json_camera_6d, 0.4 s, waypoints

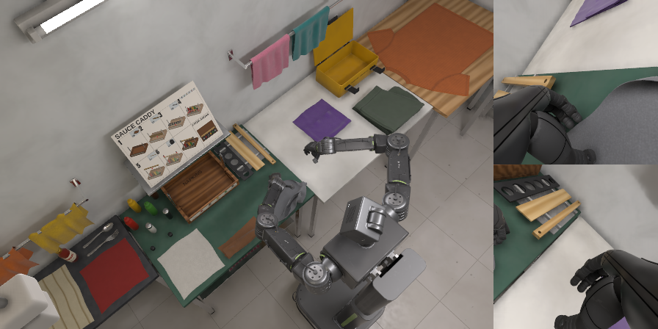R 328 -42 1860, 14 52 84, -63 -61 48, 40, tips 13 13 104, 17 66 105, 3 66 106, -10 66 102, -23 68 92. L 171 104 1969, 11 49 87, 6 87 -50, 37, tips 13 -15 104, 18 -64 105, 3 -64 105, -10 -65 102, -23 -66 92. Base. Camera 1821, -10 -48 -87
{"right": {"position": [0.328, -0.042, 1.860], "rotation": [-0.764, 0.599, -0.238, -0.628, -0.609, 0.483], "gripper": 0.040, "thumb": [0.013, 0.013, 0.104], "index": [0.017, 0.066, 0.105], "middle": [0.003, 0.066, 0.106], "ring": [-0.010, 0.066, 0.102], "little": [-0.023, 0.068, 0.092]}, "left": {"position": [0.171, 0.104, 1.969], "rotation": [0.992, -0.107, -0.064, 0.061, 0.865, -0.498], "gripper": 0.037, "thumb": [0.013, -0.015, 0.104], "index": [0.018, -0.064, 0.105], "middle": [0.003, -0.064, 0.105], "ring": [-0.010, -0.065, 0.102], "little": [-0.023, -0.066, 0.092]}, "base": [0.000, 0.000, 0.000]}

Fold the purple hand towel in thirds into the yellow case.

{"right": {"position": [0.328, -0.042, 1.860], "rotation": [-0.764, 0.599, -0.238, -0.628, -0.609, 0.483], "gripper": 0.040, "thumb": [0.013, 0.013, 0.104], "index": [0.017, 0.066, 0.105], "middle": [0.004, 0.066, 0.105], "ring": [-0.010, 0.066, 0.102], "little": [-0.024, 0.067, 0.091]}, "left": {"position": [0.172, 0.106, 1.973], "rotation": [0.992, -0.106, -0.064, 0.061, 0.866, -0.497], "gripper": 0.035, "thumb": [0.013, -0.017, 0.104], "index": [0.018, -0.062, 0.105], "middle": [0.003, -0.062, 0.105], "ring": [-0.010, -0.062, 0.102], "little": [-0.023, -0.063, 0.092]}, "base": [0.000, 0.000, 0.000]}
